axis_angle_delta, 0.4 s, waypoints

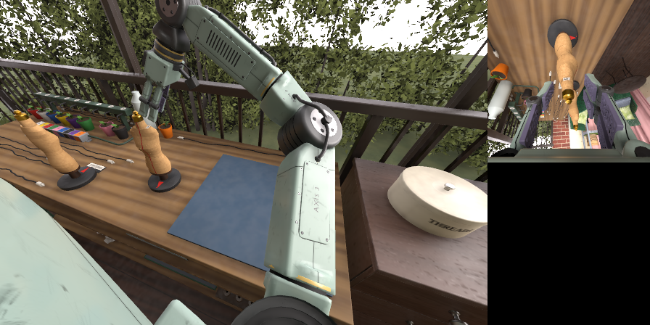R 487 503 306, -27 43 -86, -91 -40 8, 49. Base. Camera 228 45 506, 64 40 -66, 53 -85 0

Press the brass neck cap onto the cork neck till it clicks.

position: 2.7 -6.2 2.3; rotation: -0.20 0.62 0.76 0.6; gripper: 9.0
base: 0.0 0.0 0.0
